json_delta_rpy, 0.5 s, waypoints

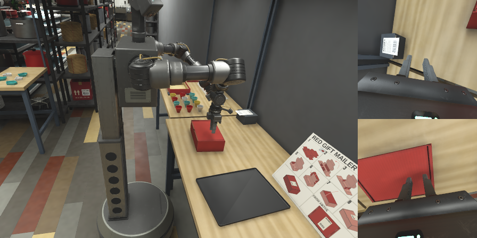R 473 -53 128, 1 0 -100, 0 -100 0, 28. L 629 284 130, 56 -33 -76, -81 -2 -59, 30. Base. Camera 76 -1100 787, 15 86 -48, 99 -14 6

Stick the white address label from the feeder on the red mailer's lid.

{"right": {"position": {"x": 0.0, "y": -1.7, "z": -0.2}, "rotation": {"roll": 0.1, "pitch": 0.0, "yaw": 0.0}}, "left": {"position": {"x": 98.1, "y": 12.6, "z": -14.4}, "rotation": {"roll": -6.2, "pitch": -14.5, "yaw": -0.8}}, "base": {"forward": 0.1, "left": 0.0, "turn_left": 0.0}}
